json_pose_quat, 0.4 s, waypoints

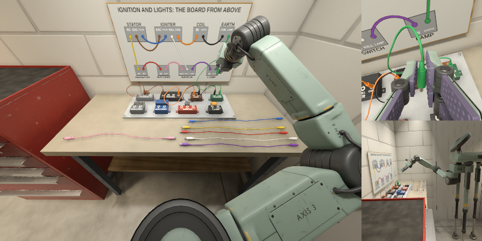R 823 -182 238, 80 0 -60, -16 -96 -21, 11. Base. Head 0 43. Camera 239 0 441, 73 0 -68, 0 -100 0
{"arm": {"position": [0.823, -0.182, 0.238], "rotation": [0.059, -0.886, 0.121, -0.443], "gripper": 0.011}, "base": [0.000, 0.000, 0.000], "head": [0.001, 0.750]}

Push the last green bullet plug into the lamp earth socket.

{"arm": {"position": [0.813, -0.209, 0.168], "rotation": [0.018, -0.832, 0.034, -0.553], "gripper": 0.000}}
